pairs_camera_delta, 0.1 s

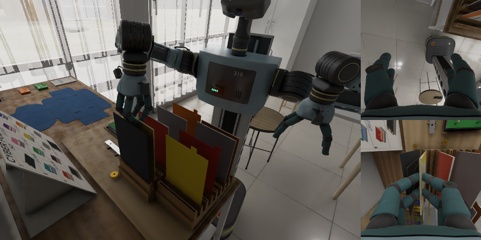R -135 -4 543, -13 88 47, 66 -28 70, 0, tips 19 -6 130, 19 7 130, -19 7 131, -19 -6 131. L 366 58 570, -5 84 55, -85 -32 42, 112, tips 19 66 131, 19 -66 131, -19 -66 131, -19 66 131. Base. Camera 576, 5 -84 -55

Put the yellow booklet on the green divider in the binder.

R: position x=-5 y=-30 z=-14 rotation rx=+1.2 ry=+1.1 rz=-1.6 thumb thumb_x=+0 thumb_y=+23 thumb_z=-14 index index_x=+0 index_y=-33 index_z=-24 middle middle_x=+0 middle_y=-34 middle_z=-25 ring ring_x=+0 ring_y=+32 ring_z=-24 | L: position x=+0 y=+0 z=+0 rotation rx=-0.1 ry=+0.0 rz=+0.0 | base forward=+0 left=+0 turn_left=+0.0
